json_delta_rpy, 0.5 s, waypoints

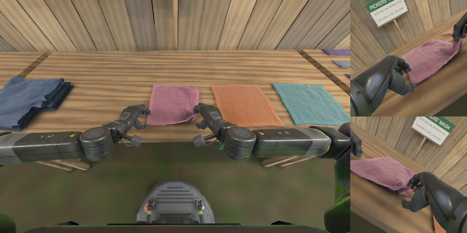R 425 -97 836, 37 23 -90, 91 12 40, 44, tips 15 20 124, 20 80 124, 4 78 125, -13 73 121, -28 75 109. L 425 126 832, 36 -29 -89, -90 12 -41, 38, tips 15 -20 124, 21 -73 125, 4 -74 125, -13 -74 121, -27 -76 109. Base. Head 0 47. Camera 143 0 1265, 57 0 -82, 0 -100 0

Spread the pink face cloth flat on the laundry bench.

{"right": {"position": {"x": 22.7, "y": -23.4, "z": 41.0}, "rotation": {"roll": -0.4, "pitch": 0.7, "yaw": 0.0}, "grip": 0.40, "thumb": {"thumb_x": -0.1, "thumb_y": -0.4, "thumb_z": 0.1}, "index": {"index_x": 0.6, "index_y": -7.4, "index_z": 1.1}, "middle": {"middle_x": 1.0, "middle_y": -4.1, "middle_z": 0.9}, "ring": {"ring_x": -0.3, "ring_y": 0.6, "ring_z": 0.5}, "little": {"little_x": -0.3, "little_y": 0.0, "little_z": 0.3}}, "left": {"position": {"x": 23.6, "y": 23.7, "z": 43.2}, "thumb": {"thumb_x": -0.1, "thumb_y": -0.2, "thumb_z": 0.0}, "index": {"index_x": 0.1, "index_y": -0.7, "index_z": 0.1}, "middle": {"middle_x": 0.0, "middle_y": 1.0, "middle_z": 0.0}, "ring": {"ring_x": 0.0, "ring_y": 0.0, "ring_z": -0.1}, "little": {"little_x": -0.6, "little_y": 0.3, "little_z": -0.2}}, "base": {"forward": -0.2, "left": 0.0, "turn_left": 0.0}, "head": {"pan": 0.1, "tilt": 0.0}}
